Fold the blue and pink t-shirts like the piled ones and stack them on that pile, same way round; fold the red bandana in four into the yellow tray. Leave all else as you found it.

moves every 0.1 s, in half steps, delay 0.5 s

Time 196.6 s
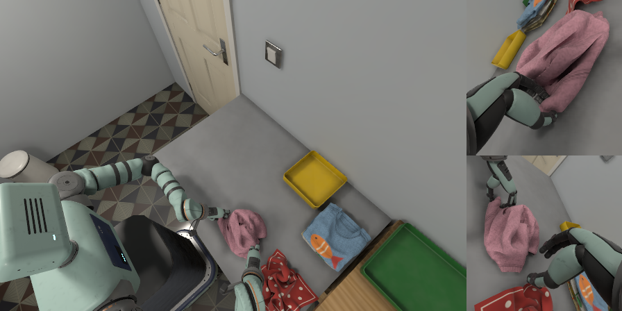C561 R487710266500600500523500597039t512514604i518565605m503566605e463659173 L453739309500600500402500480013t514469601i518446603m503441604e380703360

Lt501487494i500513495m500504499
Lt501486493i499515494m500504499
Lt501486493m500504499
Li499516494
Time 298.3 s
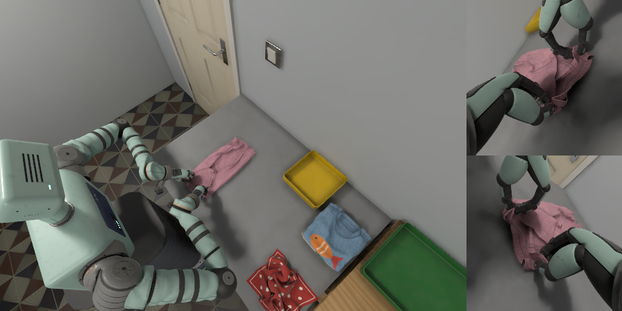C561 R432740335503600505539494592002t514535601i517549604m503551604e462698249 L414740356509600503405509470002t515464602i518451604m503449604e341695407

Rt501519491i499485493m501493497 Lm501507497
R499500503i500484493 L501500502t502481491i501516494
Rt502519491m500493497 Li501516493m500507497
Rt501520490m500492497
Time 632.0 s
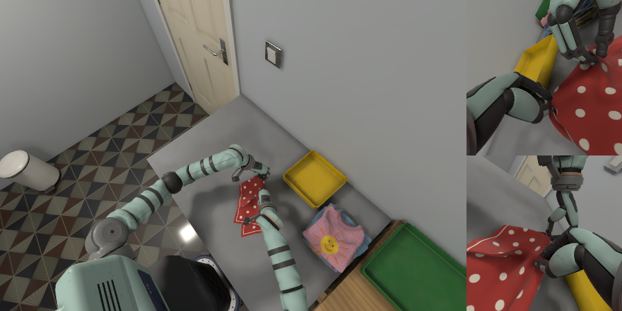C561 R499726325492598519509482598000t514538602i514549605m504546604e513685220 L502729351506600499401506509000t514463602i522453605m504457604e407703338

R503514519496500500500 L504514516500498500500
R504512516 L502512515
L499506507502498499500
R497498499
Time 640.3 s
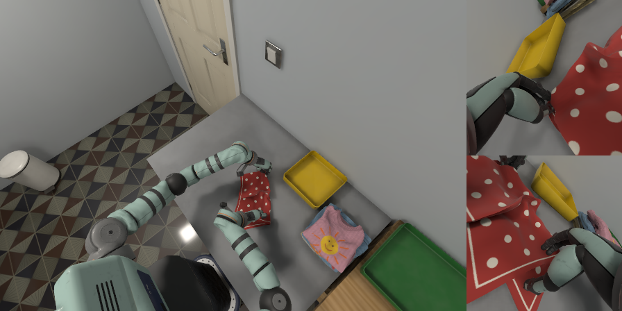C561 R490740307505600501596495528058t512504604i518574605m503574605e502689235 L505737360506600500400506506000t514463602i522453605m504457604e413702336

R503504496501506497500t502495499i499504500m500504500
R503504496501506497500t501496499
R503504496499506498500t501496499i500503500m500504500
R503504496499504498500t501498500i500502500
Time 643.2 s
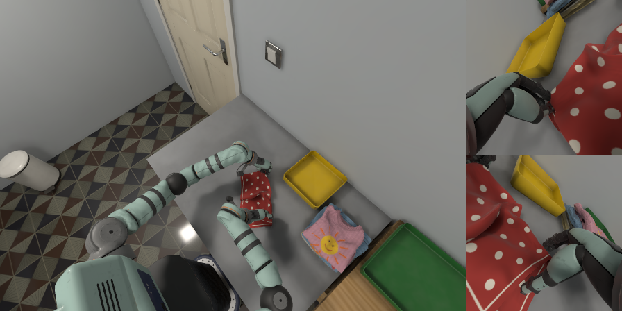C561 R496734307505600500599495512069t513499605i518580606m504582605e502686236 L505737360506600500400506506000t514463602i522453605m504457604e413702336

R514496497i500495500m500495500
R513496495500502500500t500504500i500495500m500495500
R511496496t500504500m500495500
R511496499t500504500i500495500m500495500
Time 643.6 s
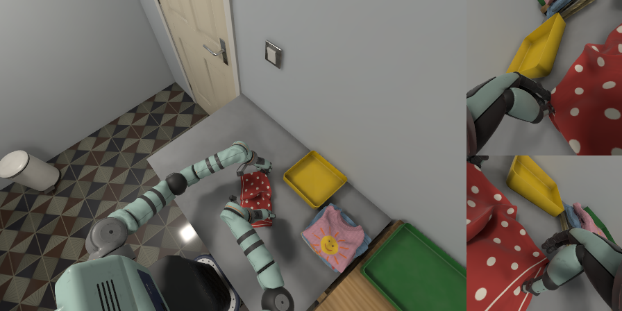C561 R499733307504600500599496511062t513502605i518576605m504577605e503685235 L505737360506600500400506506000t514463602i522453605m504457604e413702336

R512498498501502502500t500504500i500495500m500495500
R512500498t500504500m500495500
R512500498t500504500i500495500m500495500
R514500497t500504500
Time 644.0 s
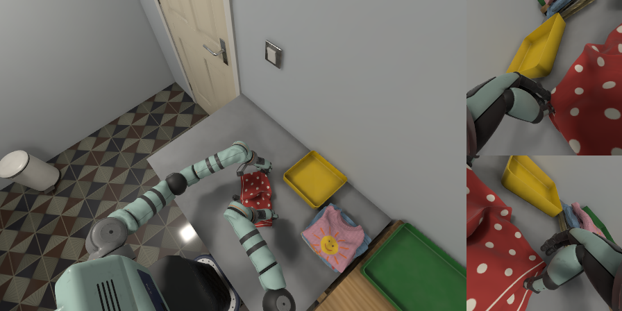C561 R502733306504600500599497510052t513507605i518570605m504571605e504685234 L505737360506600500400506506000t514463602i522453605m504457604e413702336

R514502497499502498500t500504500i500496500m500496500
R510502497t500504500i500497500
R505504497t500504500m500497500
R503506498i500498500m500499500
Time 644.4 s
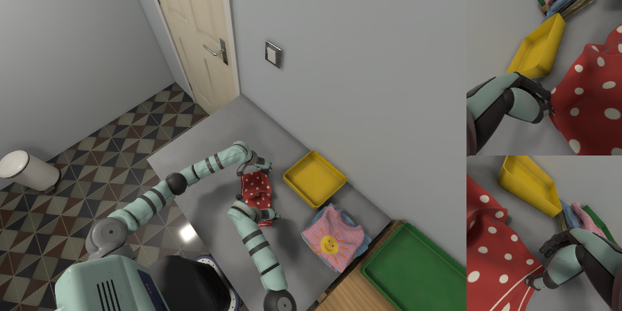C561 R504734307503600500600497509043t513511605i518566605m504566605e504685234 L505737360506600500400506506000t514463602i522453605m504457604e413702336

R501506497t500508499i500494499m500496499
R500508496t500502500i500499500m500499500
R498512497i500501500
R499516498m500501500
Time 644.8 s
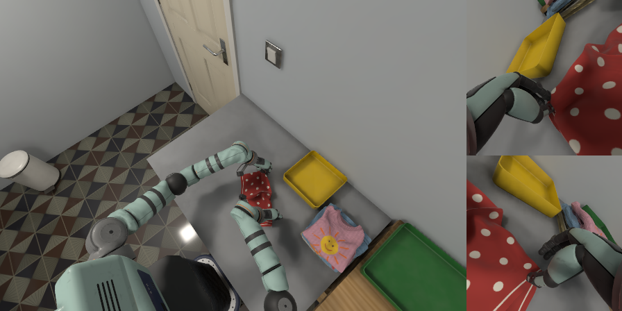C561 R507735307503600500600497508034t513515605i518561605m504562605e504686233 L505737360506600500400506506000t514463602i522453605m504457604e413702336

R499516498
R498508497
hold
Rt500499500
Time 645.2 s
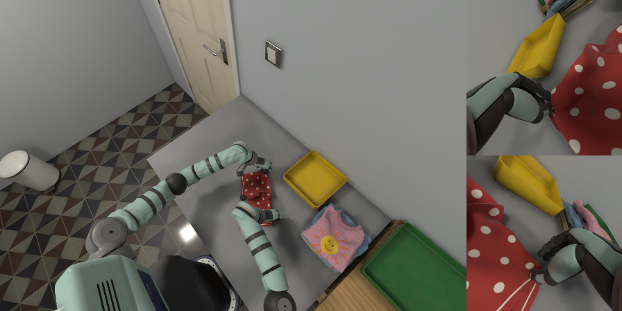C561 R507737306503600500600497508026t513520604i518558605m504559605e504687233 L505737360506600500400506506000t514463602i522453605m504457604e413702336

hold
Rt499500500i500498500m500499500
Rt500504500
R498502497t500501500m500498500
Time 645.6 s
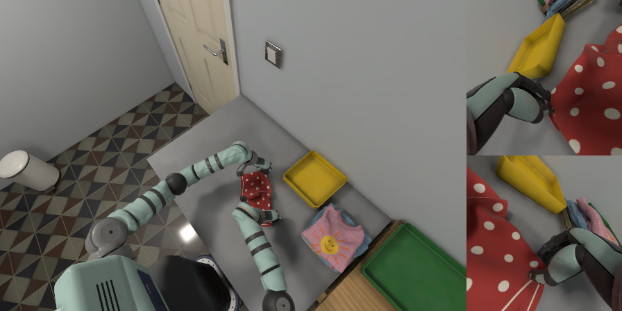C561 R507740307503600500600497508028t513520604i518560605m504560605e504688233 L505737360506600500400506506000t514463602i522453605m504457604e413702336

Rt500503500i500498500m500499500
R499502498500502500500t501509498i500493498m500497499
Rt500503500i500497500m500497500
R500502496500500500500t501506499i500496499m500498500
R498500497t501513496i500492498m500495499
Rt502523491i499484494m500492497
Rt502521491m500492497
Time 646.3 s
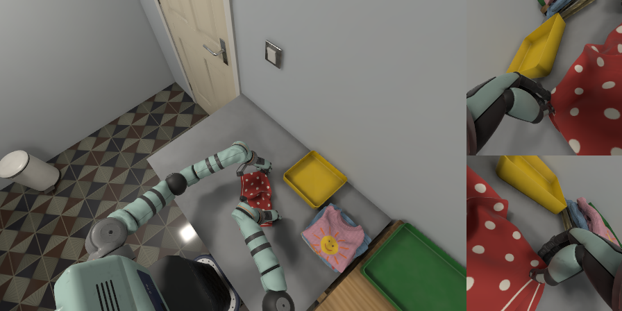C561 R507740307503600500600497508024t513522604i518557605m504558605e503689233 L505737360506600500400506506000t514463602i522453605m504457604e413702336

Ri500489496m500494498
R496496497t502514494m500495499
Ri500488495
Rt502515493i499487495m500495499
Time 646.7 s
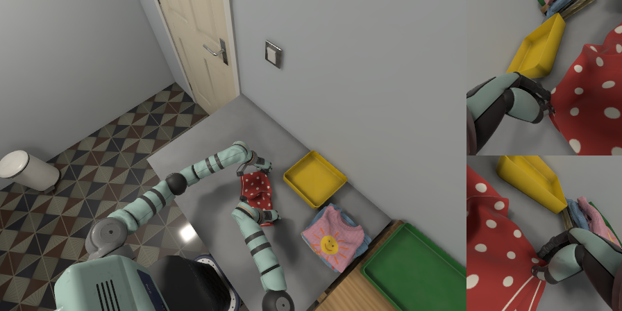C561 R507740307503600500600497508012t513529603i518552604m504555605e503689233 L505737360506600500400506506000t514463602i522453605m504457604e413702336

R498496497t502516492i498486494m500494498
R498496497501500502500
R498498497i499485494m500494498
R498498497
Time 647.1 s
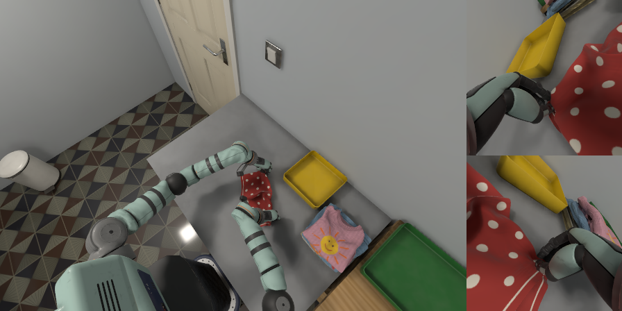C561 R507740307503600500600497508000t513537600i518547603m504548603e503689233 L505737360506600500400506506000t514463602i522453605m504457604e413702336

Rt504517492
Rm501494498
Rt503518492i497486494
R498496497i497485493m500493497 L499494498
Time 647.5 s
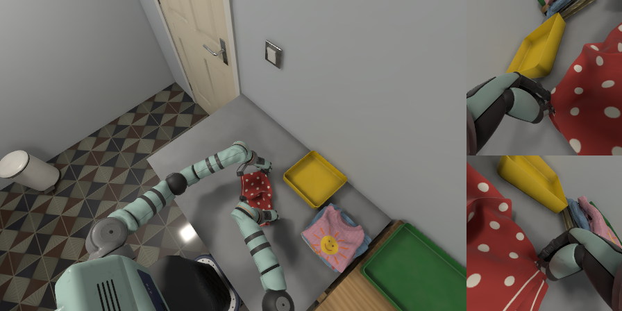C561 R506740307502600500600498508000t512538601i516547604m503547603e503689233 L505737360506600500400506506000t514463602i522453605m504457604e413702336

R497488495500498500500t503518491m500493497 L497488499
R495480496t503518491i499483493m500493497 L496480500
R493476495500498500500i502483492 L496476500
R492472493500496500500i503482492 L496474500
R492470493500496500500t505519490m501492496 L494470501
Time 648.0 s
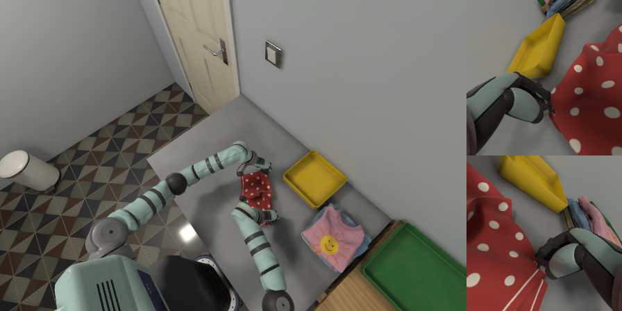C561 R506740307502600500600498508000t513538601i519546604m504546604e503689233 L505737360506600500400506506000t514463602i522453605m504457604e413702336

R492468493500496500500 L493468504
R489468492500496500500 L491468505
R488466491500494500500 L490468503
R486464492500494500500 L489466504
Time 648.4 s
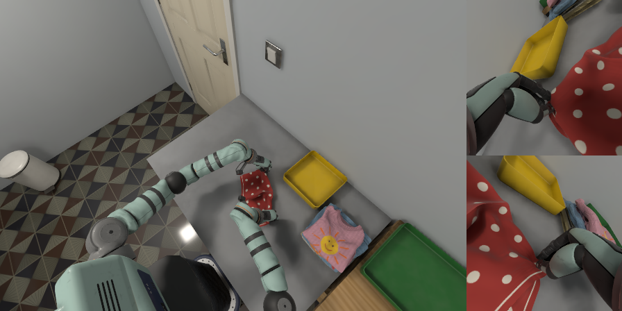C561 R505736306502600500599498510000t512538602i517547605m503546604e505687232 L505733361506600500400506506000t514463602i522453605m504457604e412700337

R484464493500492500500 L484466504
R482464492500492500500 L480466502498502501500
R478462494500492500500i502481491 L478466501
R476460495500490500500 L477464499
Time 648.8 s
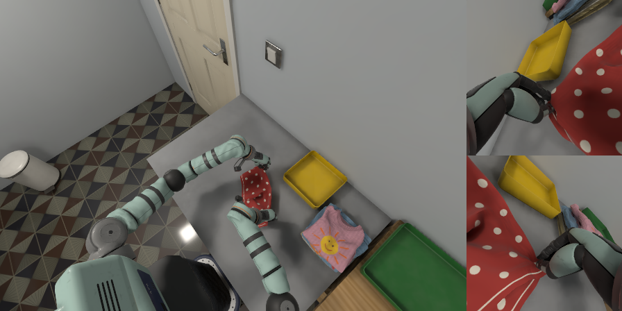C561 R503729305502600500599498514000t511538602i515547605m503546604e506684232 L503727363506600500400506506000t514463602i522453605m504457604e411698339

R474462494500490500500t504520490 L474464498
R474462494499490498500 L472464499
R472462495500490500500 L470464499500502500500
R470462496500490500500 L470466499
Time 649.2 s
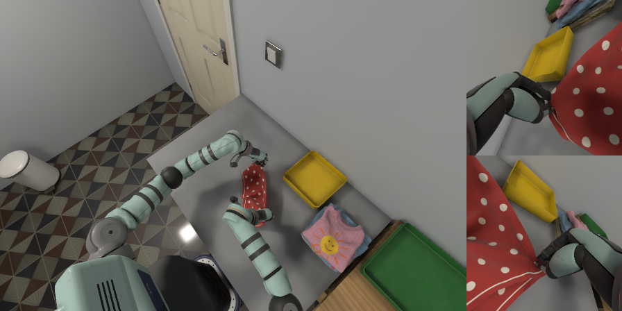C561 R500723304502600501598498519000t512538602i514547605m503546604e507681231 L500721364506600499400506507000t514463602i522453605m504457604e409697341

R469464494500490500500 L470468500
R469466494500490500500 L470468500
R470468496500490500500e498466508 L472468499500502500500
R470468496500490500500e496458509 L472470499
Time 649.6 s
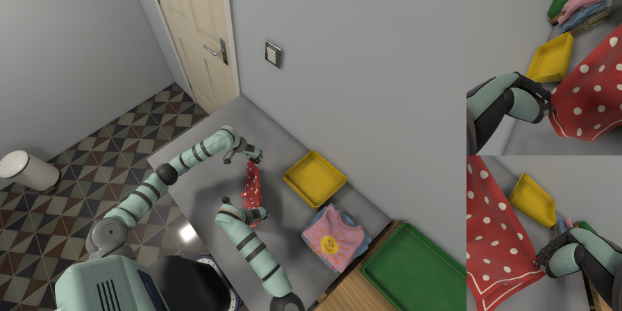C561 R493714304503600501596497527000t514538602i517547605m503545604e508674233 L494713364506600499400506507000t514463602i522453605m504457604e403694345

R470468496500490500500e495466507 L472472499
R470470496501492502500 L470472499
R470474496501492502500 L471474498
R470474496500490500500 L473476497
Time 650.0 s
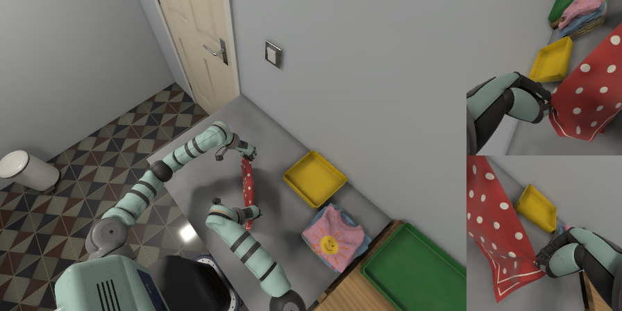C561 R488708303503600501594497534000t513539602i517547605m503545604e508669234 L488707365506600499400506508000t514463602i522453605m504457604e399693347

R471476498500492500500 L474476498
R473478497500492500500e490478508 L474478498500502500500
R475480496500492500500e490472508 L474480498
R476480497500494500500e490478508 L477482496
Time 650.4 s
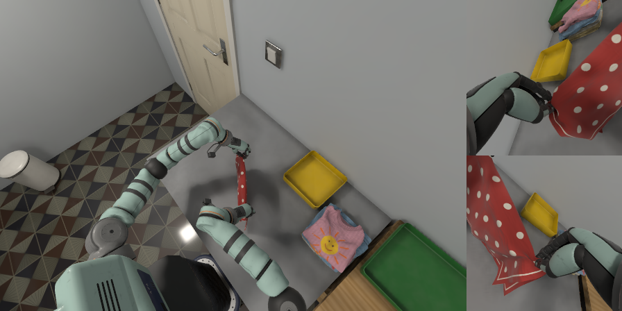C561 R480702303503600502591497541000t513539602i517547605m503545604e506660236 L481701365506600499401506508000t514463602i522453605m504457604e393691350

R477484496498494501500e490488508 L480484497
R480484497501494502500 L481484499
R483486498501496502500 L483488498
R489490497500498500500 L491490496
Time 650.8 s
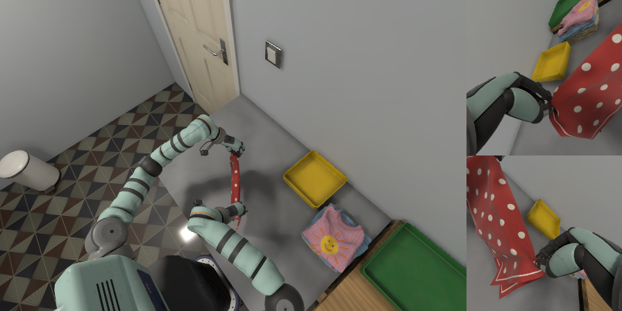C561 R474697303503600502588496547000t513539602i517547605m503545604e504654238 L475697365506600499401506509000t514463602i522453605m504457604e388689352

hold
hold
hold
hold
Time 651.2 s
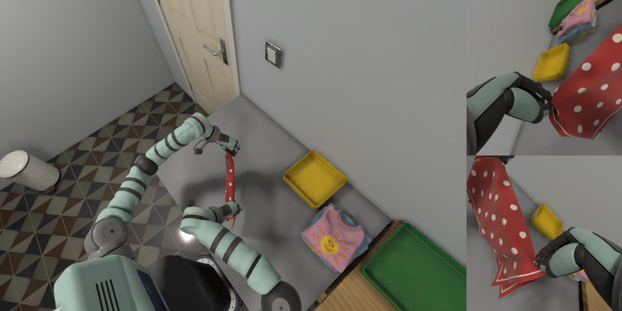C561 R470694304502600502587497550000t513539602i517547605m503545604e503651239 L471695366506600499401506509000t514463602i522453605m504457604e384687352

hold
hold
hold
hold
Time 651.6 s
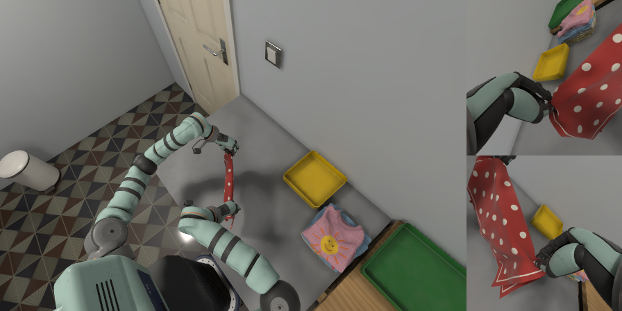C561 R470694304502600502586497550000t513539602i517547605m503545604e502650239 L471695365506600499401506509000t514463602i522453605m504457604e384687352

hold
L500496496
hold
hold
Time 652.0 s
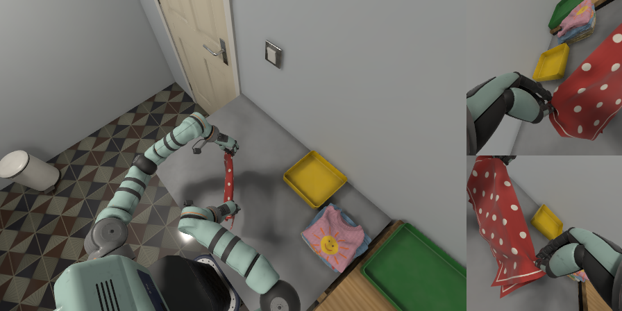C561 R470694303502600502586497550000t513539602i517547605m503545604e502650239 L471695365506600499401506509000t514463602i522453605m504457604e384687352

hold
hold
hold
hold
hold
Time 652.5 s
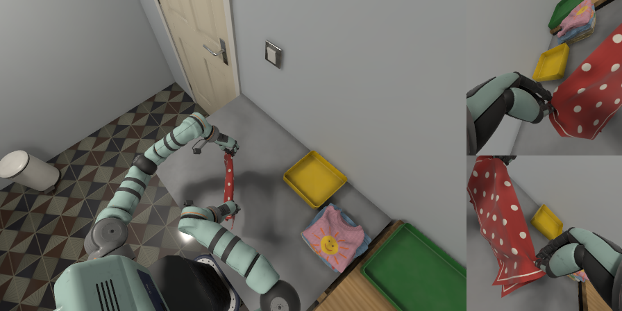C561 R470694303502600502586497550000t513539602i517547605m503545604e502650239 L471695365506600499401506509000t514463602i522453605m504457604e384687352

hold
hold
R499508498 L497508499
R497520499500502500500 L497518502
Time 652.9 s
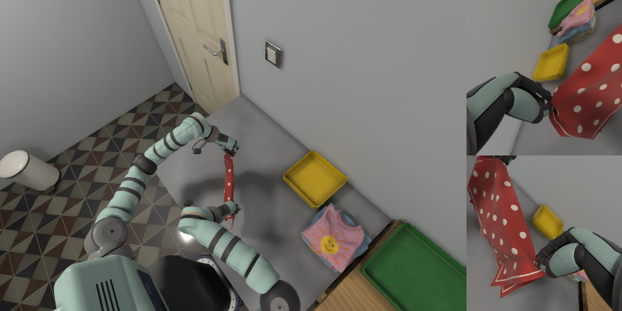C561 R470694303502600502586497550000t513539602i517547605m503545604e502650239 L471695365506600499401506509000t514463602i522453605m504457604e384687352

R497524499 L498522501e505522493
R499524498500502500500 L500522500
R499524498 L500524500
R502522499502504499500 L501522502
R503522498500504500500 L503520501
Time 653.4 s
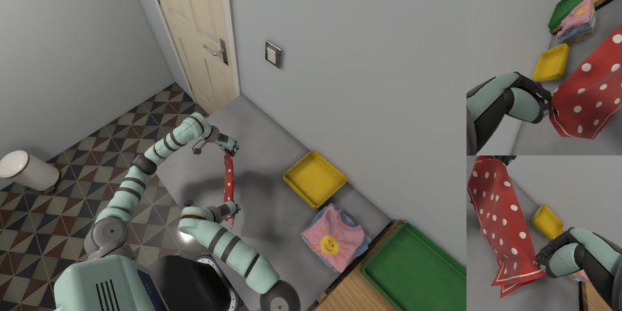C561 R470696304502600502586497550000t513539602i517547605m503545604e502652240 L471696365506600499401506509000t514463602i522453605m504457604e384688352

R506520499500504500500e501526502 L506520499501500502500
R514518497500506500500e505526497 L515518498
R524518494499508503500 L525516495
R531516490499510503500 L532516491501500502500
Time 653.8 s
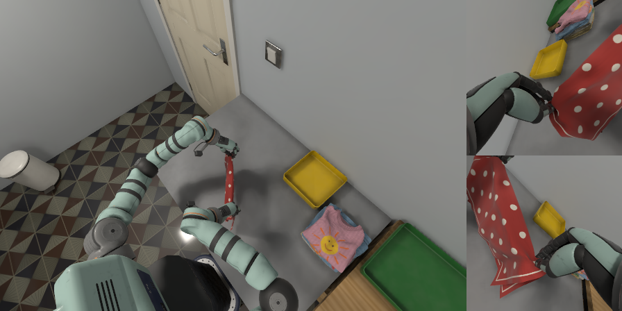C561 R469701304503600501587497549000t513539602i517547605m503545604e502655240 L471701366506600499401506509000t514463602i522453605m504457604e384692351

R533516489500510500500 L535514490
R534516491500508500500 L534514488
R534516491501508502500 L531516490501500502500
R531518490501508502500 L529518491
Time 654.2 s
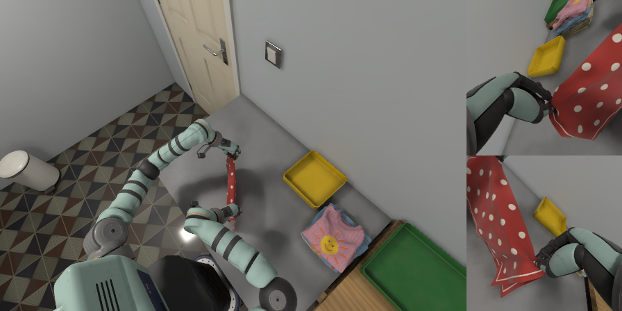C561 R472707304502600501589497545000t513539602i517547605m503545604e503660240 L473707367505600499401505509000t514463602i522453605m504457604e387695349

R530520488498508501500 L531518490
R530520488498508501500 L530518488500498500500
R530518488500508500500 L528518489
R527520487500508500500e512528484 L528518489501498502500
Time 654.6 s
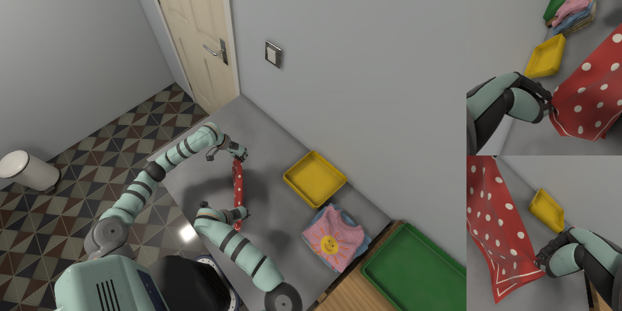C561 R479711303501600500592499538000t513539602i517547605m503545604e506663236 L481711365504600499401504509000t514463602i522453605m504457604e393696348

R525522488500508500500 L528520489
R527522487500508500500 L527520487
R527520487500506500500 L525520488502498499500
R525522488500506500500 L524522489
